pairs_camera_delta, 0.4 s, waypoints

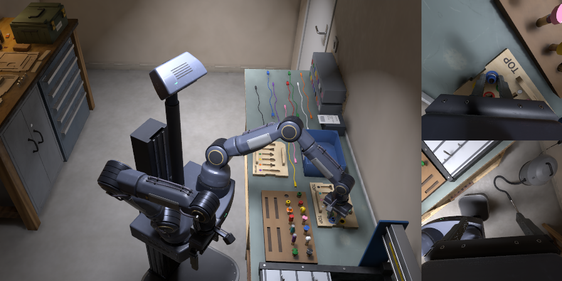R -17 351 1219, 0 75 66, -52 56 -64, 110. L 544 346 1712, 0 75 66, -67 -49 56, 28. Base. Camera 1426, 0 -75 -66

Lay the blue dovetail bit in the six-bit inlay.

R: position x=+0 y=-1 z=+0 | L: position x=-3 y=-8 z=-9 rotation rx=+0.0 ry=-0.3 rz=+0.3 grip=+7 | base forward=+0 left=+0 turn_left=+0.0
